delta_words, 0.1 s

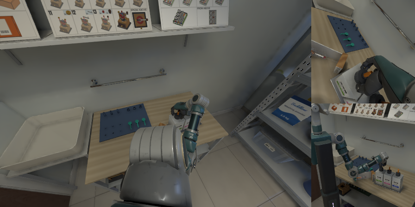R 157 597 468, 1 100 -1, -78 1 62, 48, tips 15 16 124, 24 78 126, 6 78 125, -10 40 66, -22 39 59. Base. Head -84 45. Camera 776, 0 71 70, 100 0 0

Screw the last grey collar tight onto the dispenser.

R up 2 ccw 27 tipleft 1 close 1t500500500i500500500m500500500r500500500l500500499 B500500500
